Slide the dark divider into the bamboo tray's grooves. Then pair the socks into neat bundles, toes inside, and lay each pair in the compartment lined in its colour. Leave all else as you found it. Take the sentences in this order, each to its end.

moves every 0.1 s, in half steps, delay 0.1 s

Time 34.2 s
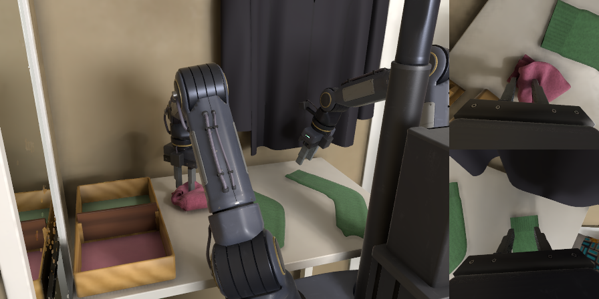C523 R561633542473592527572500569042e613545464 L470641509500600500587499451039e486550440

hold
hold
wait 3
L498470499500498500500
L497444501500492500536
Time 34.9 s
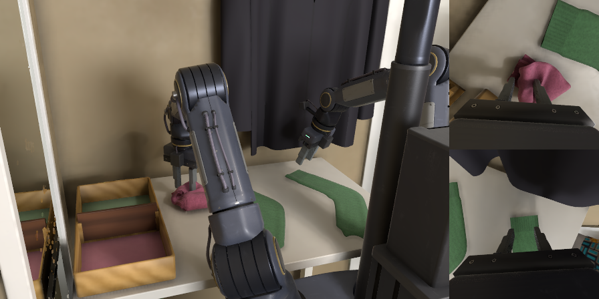C523 R561633542473592527572500569042e613545464 L470641509500600500587500451040e486550440

L502446496500468500500
L509464491500444500500
L513476489500432500500
L513484484500426500500
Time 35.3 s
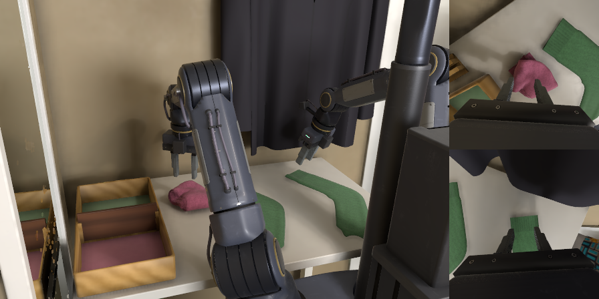C523 R561633542473592527572500569042e613545464 L471630509500600500598500479051e488548436

L513488484500424500500
L513490484500426500500e528490494
L512490486499428502500
L514490487499432502500
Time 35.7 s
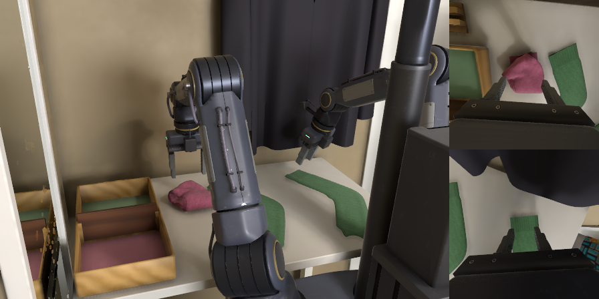C523 R561633542473592527572500569042e613545464 L474628505500600500594500534076e493545434

L508492488500446500500
L506494492500462500500
L503496495500480500500
L502498496
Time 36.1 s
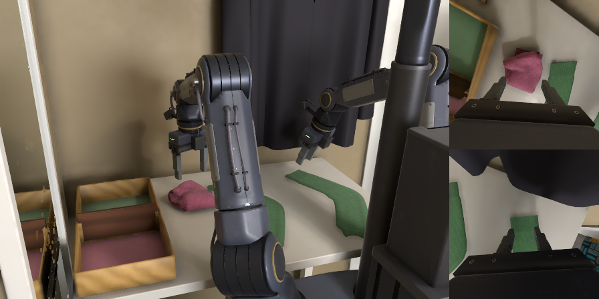C523 R561633542473592527572500569042e613545464 L475627504500600500577500564076e497544432

hold
hold
L500520496
L500540496
L500550496
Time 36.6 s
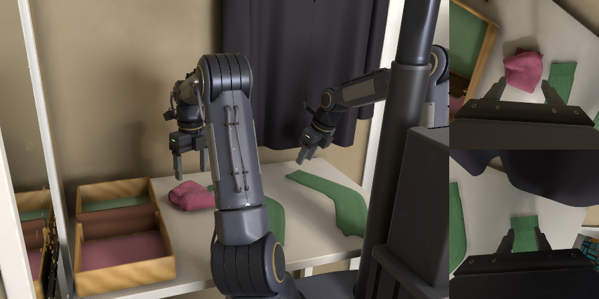C523 R561633542473592527572500569042e613545464 L475628503500600500575500566076e497544432

L503552495
L502546496
L499538497
L499534497
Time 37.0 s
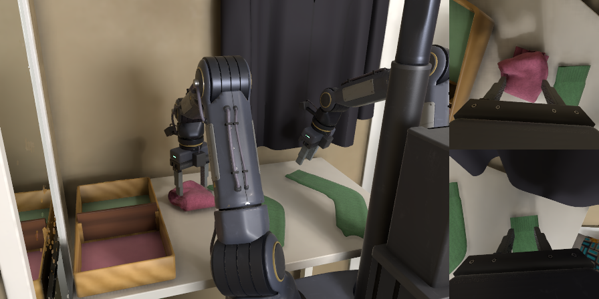C523 R561633542473592527572500569042e613545464 L476638503500600500575500566076e497546436

L501530498500500500490
L501518498500500500490
L500506500502500501490
L500504500
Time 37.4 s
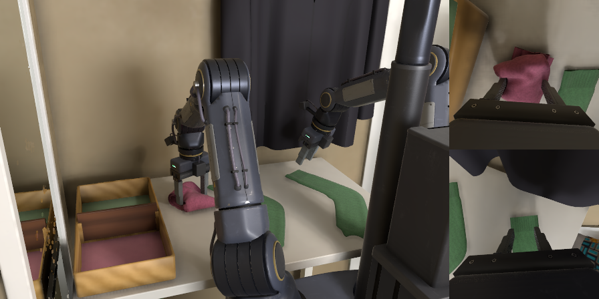C523 R561633542473592527572500569042e613545464 L475645503500600500575500566076e497547438

R498500499 L501506498501500498490
L501506498501500498490
L500504500501500498490
hold
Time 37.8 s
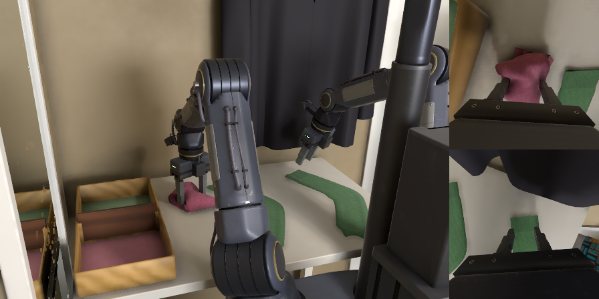C523 R561633542473592527572500569042e613545465 L475646502500600500575501566066e497547438

L503506499501500498490
L503504499503500499490
L503504499503500499490
L503506499501500498490
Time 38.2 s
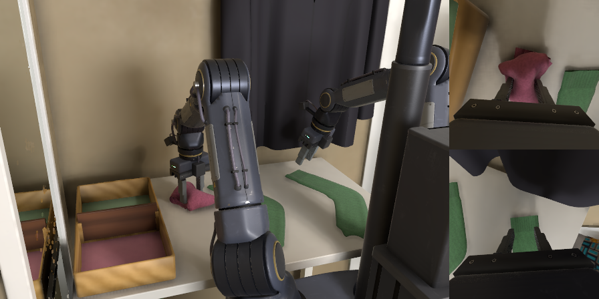C523 R561633542473592527572500569042e613545465 L475645503500600500575500566047e496547438

L503506499501500498490
L503504499500500500490
L503506499500500500490
L501506498501500498490
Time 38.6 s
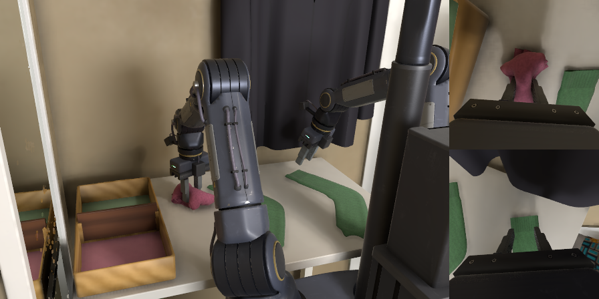C523 R561633542473592527572500569042e613545465 L475645503500600500575500566031e496547438

L501506498503500499490
L501506498502500501490
L503506499500500500490
L501498498500500500490
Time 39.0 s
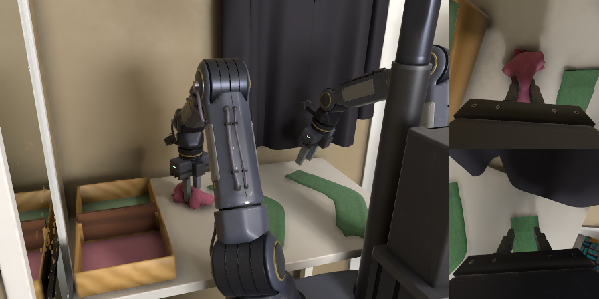C523 R561633542473592527572500569042e613545465 L475645503500600500575500566020e496547438

L500472496500500500490
L498442490500500500491
L495416484501500498491
L489404474501502498491
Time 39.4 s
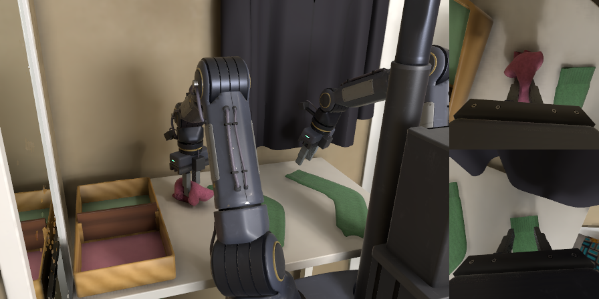C523 R561633542473592527572500569042e613545465 L475641502500600500575500566017e496545435

L475414451500508500491
L466436431500512500500
L460464416500514500500
L456486410500516500500
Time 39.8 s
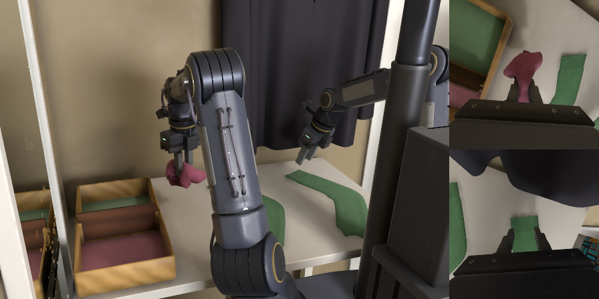C523 R561633542473592527572500569042e613545465 L470621492500600500579499562017e492540420

L454496406499518502500
L455498405499520502500
L453498404500520500500
L453498404498518499500
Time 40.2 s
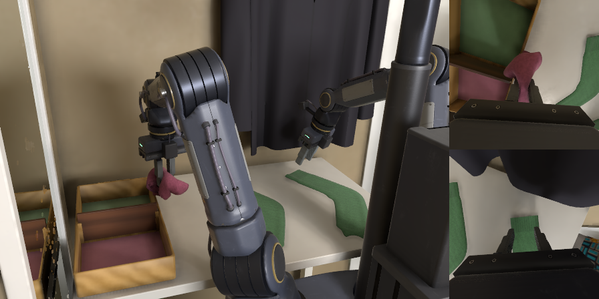C523 R561633542473592527572500569042e613545465 L461620475500600501585500552017e484538401

L455500405498518499500
L456500406499520502500
L455504405499520502500
L457518413500516500500e485524429
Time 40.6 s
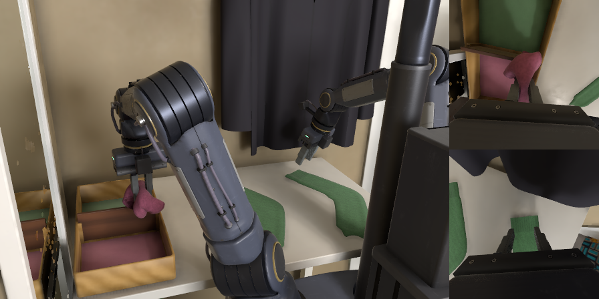C523 R561633542473592527572500569042e613545465 L449620452500600501592499538017e479542381

L467550433500512500500e491514461
L480576456499508502500
L491582478497504501500
L498578490
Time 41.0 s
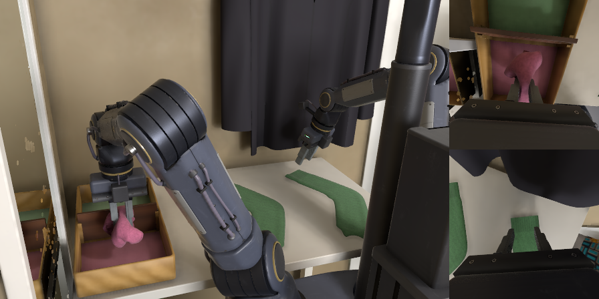C523 R561633542473592527572500569042e613545465 L442630437500600501595499530017e477544372

L500560496
L499538497502502501540
L501518498502502501540
L501508498502500501540
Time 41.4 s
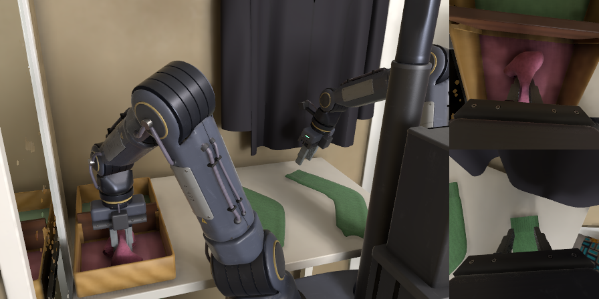C523 R561633542473592527572500569042e613545465 L441643436501600500596500529017e480541384

L501508498500500500540
L503504499500500500540
L503500499500500500539
hold
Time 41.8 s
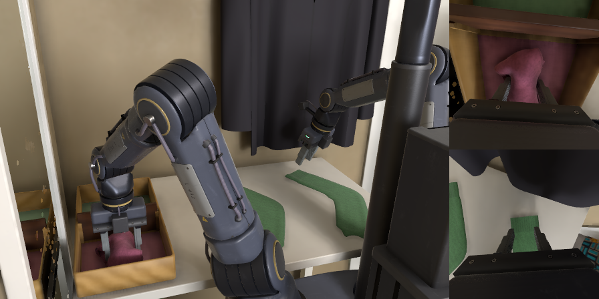C523 R561633542473592527572500569042e613545465 L441645436500600500596500529062e480541385

hold
hold
hold
hold
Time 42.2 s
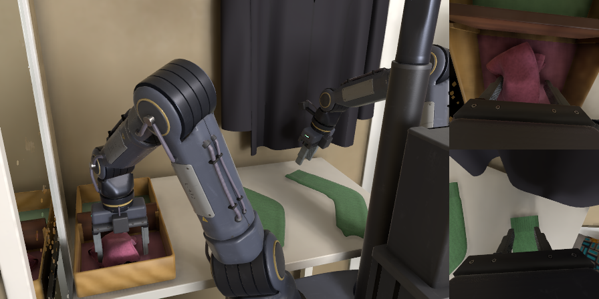C523 R561633542473592527572500569042e613545465 L441645436500600500596500529086e480541385

hold
L502468501
L502436501
L507408499
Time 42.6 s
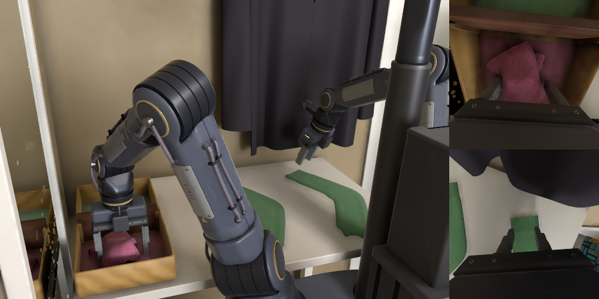C523 R561633542473592527572500569042e613545465 L442644436500600500596500529086e479541382

L521394504500502500460
L560422515500506500460
L600458524500510500460e487520469
L616490528500512500500e486512488
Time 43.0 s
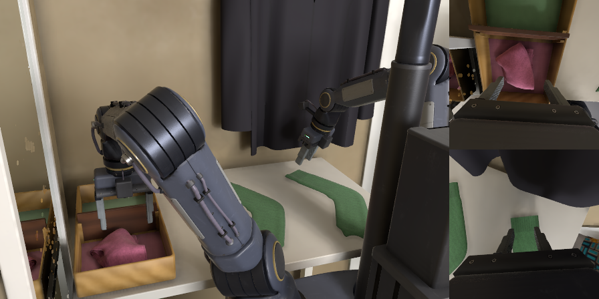C523 R561633542474592527572500569042e613545465 L448623437500600501596500527086e476547367

L624504530501514498462e489502508
L628510530499512497500e493494523
L626510531501512498500
L624510530501512498500
